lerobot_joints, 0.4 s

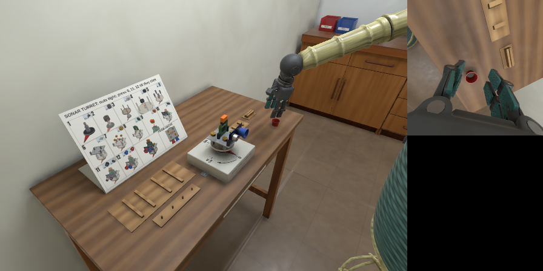R joints 93 56 63 109 70 62 -8, 723 -314 101, 21 -5 -98, 91 -36 22, 52. Torso joints 838. Base. Camera 137 490 648, 66 -46 -59, -58 -82 0
{"j1.pos": 92.9, "j2.pos": 56.0, "j3.pos": 62.9, "j4.pos": 109.1, "j5.pos": 69.6, "j6.pos": 62.0, "j7.pos": -8.2, "grip.pos": 46, "t1.pos": 837.9, "forward.pos": 0.0, "left.pos": 0.0, "turn_left.pos": 0.0}

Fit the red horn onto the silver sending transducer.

{"j1.pos": 92.0, "j2.pos": 55.9, "j3.pos": 63.8, "j4.pos": 100.1, "j5.pos": 86.4, "j6.pos": 65.8, "j7.pos": -17.2, "grip.pos": 46, "t1.pos": 836.7, "forward.pos": -0.1, "left.pos": 0.0, "turn_left.pos": 0.0}
